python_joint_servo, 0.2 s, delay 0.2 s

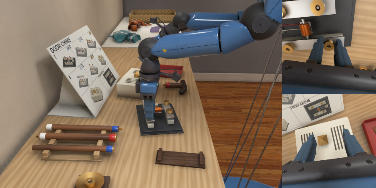R joints 3 -8 100 -16 -49 -157, 532 -288 154, 66 -25 -71, -35 -94 0, 62. L joints -20 21 57 0 -78 10, 520 56 54, 0 0 -100, 18 98 0, 28. Torso joints 840. Base. Camera 545 879 509, 1 -91 -42, -100 0 -1
right.servo_j([0.058, -0.142, 1.743, -0.279, -0.854, -2.743])
right.gripper.move(0.062)
left.servo_j([-0.349, 0.370, 0.994, 0.001, -1.367, 0.171])
left.gripper.move(0.028)
torso.move(0.840)
base.move(0.000, 0.000, 0.000)

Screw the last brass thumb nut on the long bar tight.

left.servo_j([-0.349, 0.371, 0.992, 0.001, -1.366, 0.136])
left.gripper.move(0.000)
